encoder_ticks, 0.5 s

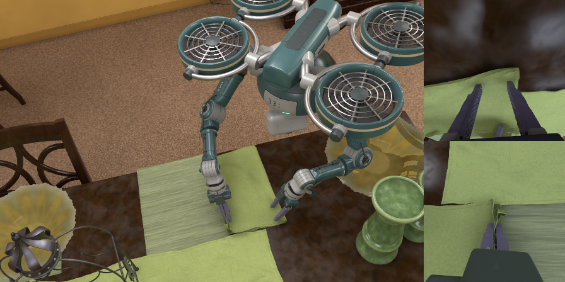R joints 51 15 -62 58 61 -56 -8, 460 -38 36, 27 39 -88, 67 -74 -12, 3. L joints 9 23 -28 106 32 -77 -15, 338 96 23, 30 -32 -90, 74 67 0, 45. Torso joints 564. Camera 976 459 1510, -43 -41 -80, -56 82 -12
2626,2216,1347,2704,2740,1415,1952,3,2150,2307,1726,3254,2406,1174,1876,45,564

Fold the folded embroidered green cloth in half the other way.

2649,2203,1338,2749,2738,1330,2019,0,2151,2307,1726,3254,2406,1173,1876,45,564
